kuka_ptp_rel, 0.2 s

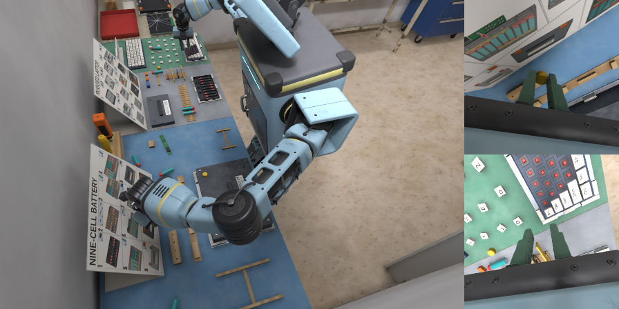R joints 91 93 -113 60 -71 63 66, 224 -776 91, -1 1 -100, -97 24 1, 28. L joints 100 40 -113 86 91 -67 0, 507 257 104, 0 -1 -100, -73 -69 1, 19. Torso joints 504. Base. Camera 392 659 988, -20 -56 -81, -96 28 5

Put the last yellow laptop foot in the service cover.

R: PTP_REL {A1 -0.17, A2 -0.19, A3 -0.33, A4 -0.66, A5 0.76, A6 -0.21, A7 -0.72}
L: PTP_REL {A1 0.19, A2 0.00, A3 -0.05, A4 0.52, A5 -0.21, A6 -0.09, A7 0.56}
L: GRIP(0.0)
SET_base({forward -4.8, left -3.9, turn_left 1.11})
